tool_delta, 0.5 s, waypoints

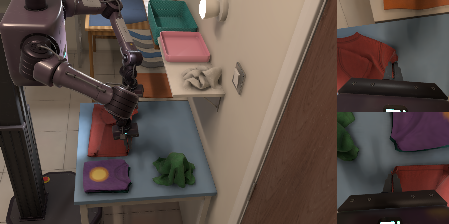R -76 1159 1152, 16 99 2, -98 16 -14, 3. L -68 1120 1412, 17 98 9, 98 -16 -11, 4. Base. Camera 1203, 6 63 77, 100 -9 0

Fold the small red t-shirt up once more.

R501517491511500500502 L488452479492505480502 B500500500
